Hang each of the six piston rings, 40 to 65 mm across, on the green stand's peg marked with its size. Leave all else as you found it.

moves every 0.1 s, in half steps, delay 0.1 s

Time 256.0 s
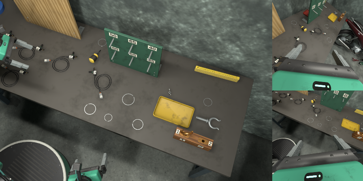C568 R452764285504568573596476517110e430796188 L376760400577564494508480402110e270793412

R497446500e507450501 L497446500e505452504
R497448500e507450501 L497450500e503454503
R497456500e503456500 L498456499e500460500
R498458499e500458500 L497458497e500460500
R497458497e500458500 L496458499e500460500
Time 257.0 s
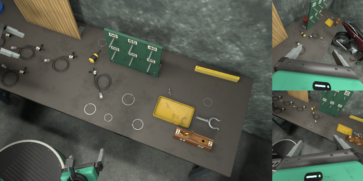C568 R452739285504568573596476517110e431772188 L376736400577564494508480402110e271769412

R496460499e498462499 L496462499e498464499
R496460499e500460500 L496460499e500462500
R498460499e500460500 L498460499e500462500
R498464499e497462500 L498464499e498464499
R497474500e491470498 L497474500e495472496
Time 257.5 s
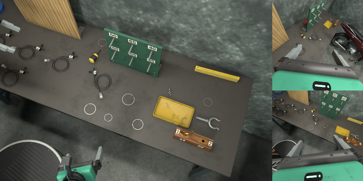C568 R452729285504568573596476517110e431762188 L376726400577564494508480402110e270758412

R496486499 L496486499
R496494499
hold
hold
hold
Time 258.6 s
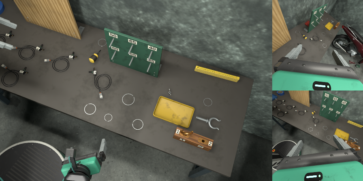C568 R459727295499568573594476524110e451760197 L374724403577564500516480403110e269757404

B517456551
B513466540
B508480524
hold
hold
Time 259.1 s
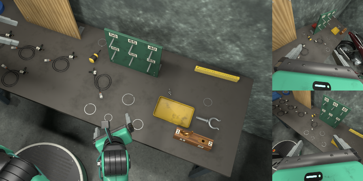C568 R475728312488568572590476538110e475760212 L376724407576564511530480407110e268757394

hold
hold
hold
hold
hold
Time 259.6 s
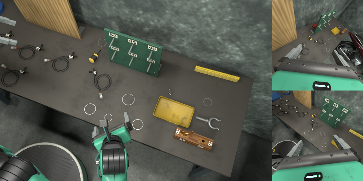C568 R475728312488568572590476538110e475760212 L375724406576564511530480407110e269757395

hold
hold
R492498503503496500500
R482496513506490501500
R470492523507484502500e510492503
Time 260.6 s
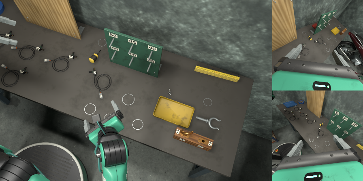C568 R460724322464555575578474557110e478756212 L375724406576564511530481407110e269757395

R420468543531466521500e516482508
R423462543533470527500e516480508
R431462542534478532500e515476506
R443462543532486536500e516476505
R459466546529496538500e517474510
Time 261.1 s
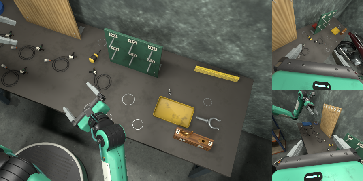C568 R440716334435520573568473568110e482750214 L375724406576564511530480407110e269757395

R477474550523506540500e517474510
R497490555516516541500e516474508
R515510559508526537500e516474508
R530536560497536532500e516472508
R541562557486542528500e516470508
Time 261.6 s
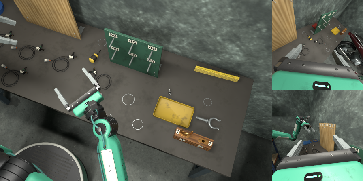C568 R438714350444486582583491555110e487742216 L375724406576564511530480407110e269757395

R546588551478544521500e516470511
R548612537468544514500e514470512
R548634521458542507500e514470509
R546642501453540501500e514468509
R540648483449534496500e513470510
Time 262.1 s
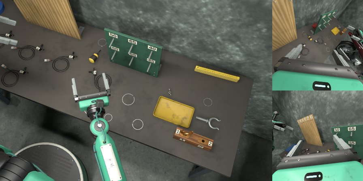C568 R451743361482506598597515517110e490736218 L375724406576564511530480407110e269757395

R532644466447528493500e513472510
R524632452448524491500e511474512
R518618444450518490500e511474512
R513598440456512491500e509476508
R509580443461508492500e508482507
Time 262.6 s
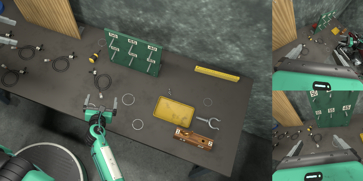C568 R459779350506551586599508489110e492730220 L375724406576564511530480407110e269756395

R505562451468506494500
R502542463476504495500
R502522476488502497500
R500508487494502499500
hold
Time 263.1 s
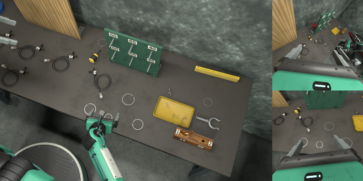C568 R461793340512568573599500484110e493727221 L375724406576564511530480407110e269757395

hold
hold
hold
R498496497
R498494497
hold
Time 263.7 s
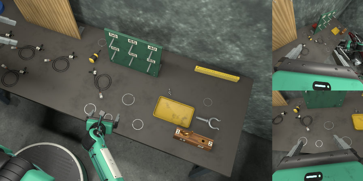C568 R461792340512568572599500483110e493726221 L375724406576564511530480407110e269757395

R498496497
hold
hold
R500508500500504500500
R498520504500508500474
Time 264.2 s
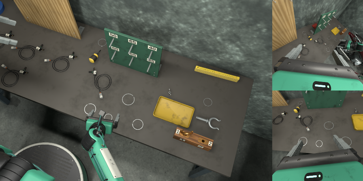C568 R461793340513568572598500482110e493729221 L375724406576564511530480407110e269757395

R499534508500512500500
R498548511500518500474
R498554511500520500500e450618500
R499550508500518500500e453596501
R498536504502512499500
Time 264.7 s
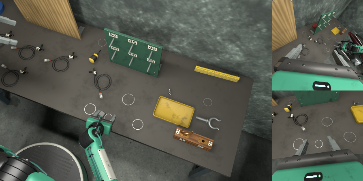C568 R461806344524568569594500467070e482756220 L375724406576564511530480407110e269756395

R497524500500508500500
R499514498
R499506498500502500500
hold
hold
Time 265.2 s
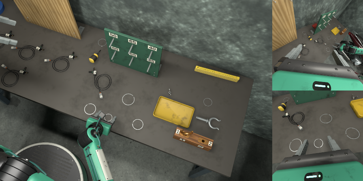C568 R461810344526568568593500463070e479761220 L375724406576564511530480407110e269757394

hold
R498508501499500498490
R498520504499500498485
R499532506
R498538504
R498530501
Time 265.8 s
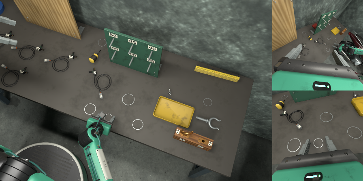C568 R461815345527568568593500463055e476766221 L375724406576564511530480407110e269756395

R497516500
R499506498
R499506498
R499506498499500498494
hold
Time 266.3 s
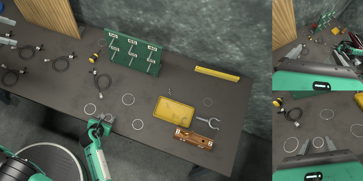C568 R461818345527568568593500463053e475767220 L375724406576564511530480407110e269757394

hold
hold
R502506496497500500488
hold
R503506498
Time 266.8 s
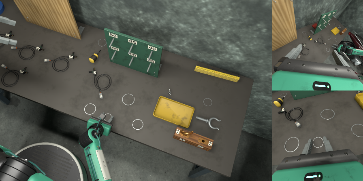C568 R461818345526568569593500464039e475766220 L374724406576564511530480407110e269757394

hold
hold
hold
R502486499503500498500e495504496
R505462504509500496500
R517432512517500492500
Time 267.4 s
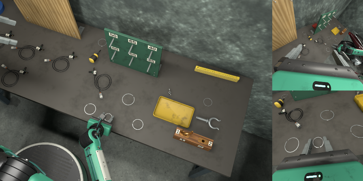C568 R461815346527565571593500464039e475766219 L375724407576564511530480407110e269757395

R528412521524500489500
R539408528529502488500e505486494
R551406534529502488500e503492498
R556410538529500488500
R559416541530500487500
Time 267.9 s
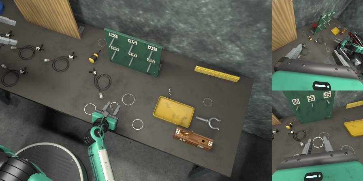C568 R473791354533543584593500463039e478761218 L375724406576564511530480407110e269756395

R563418543530500487500
R564420545529500488500
R563424547529500488500e493534530
R565428549530502487500
R567430552530502487500
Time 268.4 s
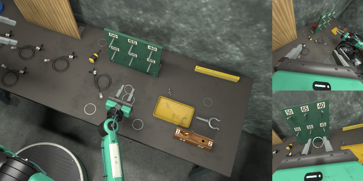C568 R491770368537514592593500463039e477768224 L375724406576564511530480407110e269757395

R564434555529500488500
R557444552526500488500
R546456548523500490500
R532472539515500494500
R519484528509500496500
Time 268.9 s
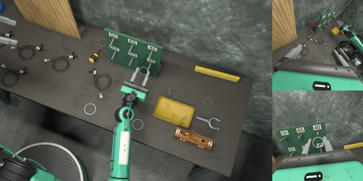C568 R506757382537490592593500463039e473779240 L375724407576564511530480407110e269757395

R509492516
R503496508
hold
hold
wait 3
R496498498
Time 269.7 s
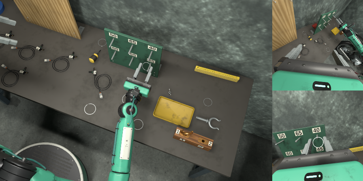C568 R508756384537488592593499463039e473780243 L375724406576564511530480407110e269757395

hold
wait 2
R498494511
R502492523
R508494537
R514500545
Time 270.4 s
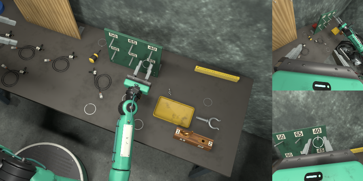C568 R509755389537488592593500463039e474780248 L375724406576564511530480407110e269757395

R515502546
R514504542
R510506533
R508506524
R504504515
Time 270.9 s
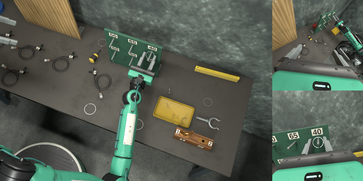C568 R513757400537488592593499463039e475780259 L375724406576564511530480407110e269757395

R502500506501500502515
R501498502
R499498498
hold
hold
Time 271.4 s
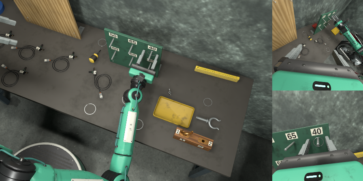C568 R513758401537488592593500463054e474781260 L375724406576564511530480407110e269757395

hold
R494498485498504501500e494504492
R491500464494508505500e498500474
R491504434490514510500e505490446
R497510410486520515500
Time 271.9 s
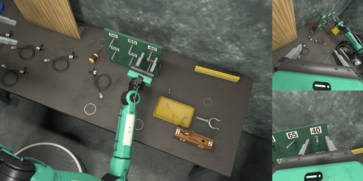C568 R512759394543494590590502457054e474780253 L375724407576564511530480407110e269756395

R519520403486524518500
R546530408484526519506
R569538423484526519500
R586542438482526519504e524464475
R595544453482526519500
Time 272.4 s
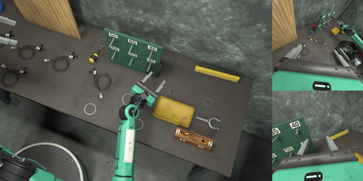C568 R526768372561516577577509437064e479771237 L375724406576564511530480407110e269757394

R598544464484526519505
R597544472484526519500
R596546478482526519504e521482542
R597548482482526519500e517492555
R596548488483524520500e515496566
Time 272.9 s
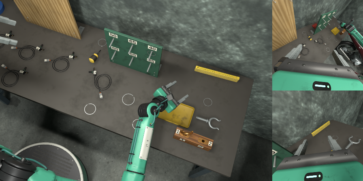C568 R554782365573539556558509419073e485765245 L375724406576564511530481407110e269756395

R591550491483524520500
R591552494482526519500
R589556495483526518500
R582560499484524519500
R567560499485522516500
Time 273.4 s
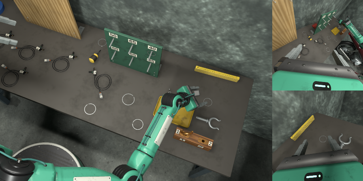C568 R581798364574560531535504407073e487763269 L375724406576564511530481407110e269757395

R551554501486518515500
R528544501490512510500
R513532500495508504500
R502520499498504501500
R499506498
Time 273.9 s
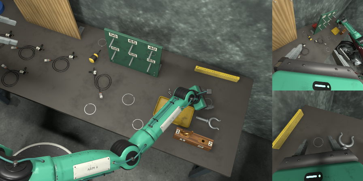C568 R590809364571568518525500403073e486759287 L375724406576564511530480407110e269757395

R497500500
R497498500
hold
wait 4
R497494500
hold
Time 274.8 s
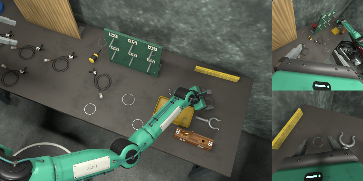C568 R590810364571568518525500403073e485759288 L375724406576564511530480407110e269757395

hold
hold
R503506500500500500491
R507516502500500500486
R505526504
R502532503500500500485
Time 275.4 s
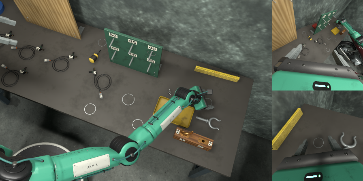C568 R591813365571568518525500403073e484758293 L375724406576564511530480407110e269757395

R500526500
R499512498
R496504498
R496500498500500500495
hold
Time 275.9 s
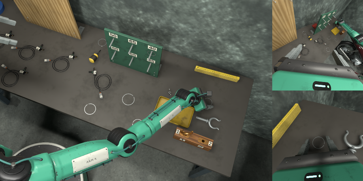C568 R592818366571568518525500403053e483756299 L374724406576564511530480407110e269756395

R496500495
hold
hold
R496500495499502498488
hold
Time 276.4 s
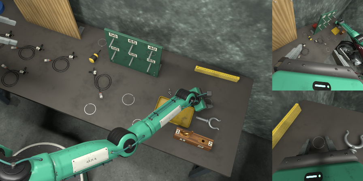C568 R592818366571568519525500403045e483756298 L375724406576564511530480407110e269757395

hold
hold
R498484497502496499500
R497462500504492495500
R494430502509488488500
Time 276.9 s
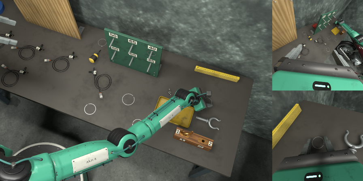C568 R592816366572567520526500404044e484758293 L375724407576564511530480407110e269757395

R486408505514482485500
R478398504515478484500 L496498498
R466398505515476484500e513506415
R452406506515476484500e508504418
R438412507515476484500e506500418
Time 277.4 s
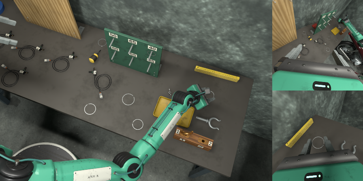C568 R586792367575553540544506410044e489761268 L375724406576564511530480406110e269757395

R422424506515476484500
R412438506515476484500
R405454507515476484500
R400468508517476482500e479524443
R397480510517476482500e469538453
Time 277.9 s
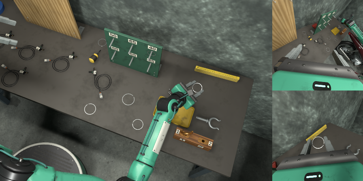C568 R563776369570535562564509423044e487763247 L375724406576564511530480407110e269757395

R396490511515478484500e464544462
R396496511514478482500e457550470
R394504512514476482500e448560477
R395512514515476484500
R396516518515476484500
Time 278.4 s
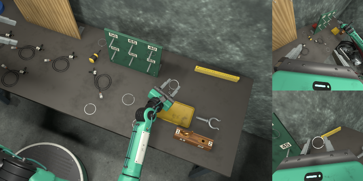C568 R535775372558515580580508440044e474777238 L375724406576564511530480407110e269757395

R398520524515476484500
R402524526515476484500
R417524533514480485500
R433524538512482486500
R459514539508488491500
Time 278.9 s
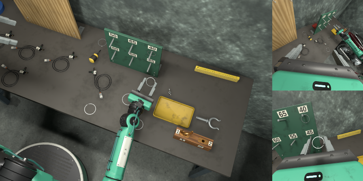C568 R510781379542496591591502458044e457793242 L375724406576564511530480407110e269757395

R484508532505494496500
R497502520503496498500
R499500508
hold
hold
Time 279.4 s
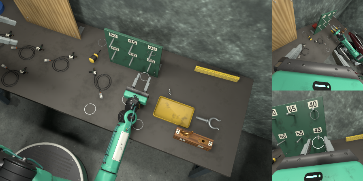C568 R507783385537491593593500463044e454795247 L375724406576564511530480407110e269757395

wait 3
R499498498
R500500497
hold
R499498498
hold
hold
R504496509
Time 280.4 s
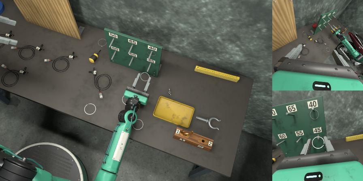C568 R507784385537491593593500463044e454795247 L375724407576564511530480407110e269757395

R511498522
R515502534
R517504545
R517504545
R514504542
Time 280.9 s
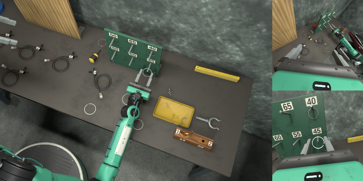C568 R511784394537491593593500463044e457795258 L375724407576564511530480407110e269757395

R511506532
R507508522
R504506515
R503502508500500500515
hold
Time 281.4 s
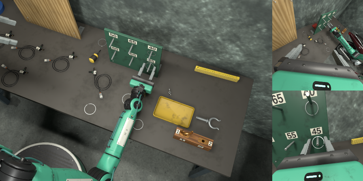C568 R514786402537491593593500463045e456795265 L375724406576564511530480407110e269757395

hold
hold
hold
hold
hold
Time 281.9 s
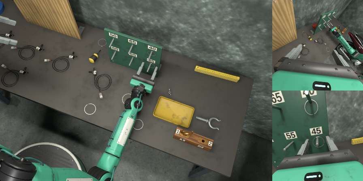C568 R514787402537491593593500463059e456795265 L375724406576564511530480407110e269757395

hold
R494498485495502504500
R487500467489504506500
R483502440484508509500e536472428
R478504418478510514508e544460409
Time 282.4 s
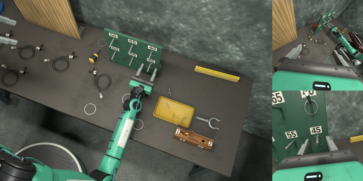C568 R512787397539497592592501461059e461792255 L375724407576564511530480407110e269757395

R476508405472512516500
R472514401470512517510
R474516399470512517500
R476518398470512517508e535430421
R476520398470512517500e529432428
